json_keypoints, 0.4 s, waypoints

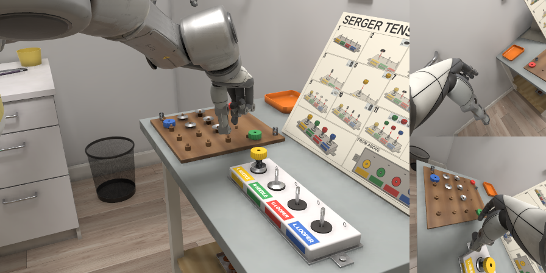R 599 -175 899, 4 -1 -100, 59 81 2, 19, tips 16 26 122, 17 76 124, 6 47 80, -11 43 71. L 584 338 1087, 0 0 -100, -100 0 0, 104, tips 9 10 133, 25 -112 135, 6 -113 135, -11 -113 131. Base. Camera 381 -900 1222, 20 89 -41, 97 -24 -4
{"right": {"points": [593.5, -174.0, 1019.3, 587.3, -191.0, 899.0, 610.5, -159.3, 899.8], "thumb": [15.6, 25.8, 122.5], "index": [17.2, 75.8, 123.8], "middle": [6.4, 46.8, 80.0], "ring": [-10.6, 43.2, 71.1]}, "left": {"points": [584.0, 338.5, 1207.0, 521.8, 338.4, 1087.2, 645.5, 338.5, 1086.8], "thumb": [8.8, 10.0, 133.1], "index": [24.9, -112.4, 134.9], "middle": [6.5, -112.6, 135.3], "ring": [-11.3, -113.3, 131.3]}, "base": [0.0, 0.0, 0.000]}

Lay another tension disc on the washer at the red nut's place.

{"right": {"points": [561.4, -22.9, 995.8, 551.2, -39.1, 875.7, 572.9, -5.8, 875.9], "thumb": [15.6, 24.9, 122.6], "index": [17.4, 76.3, 123.7], "middle": [6.3, 46.9, 80.2], "ring": [-10.6, 43.2, 71.2]}, "left": {"points": [584.0, 339.2, 1206.7, 521.9, 339.0, 1086.9, 645.6, 339.1, 1086.6]}, "base": [0.0, -0.1, 0.000]}
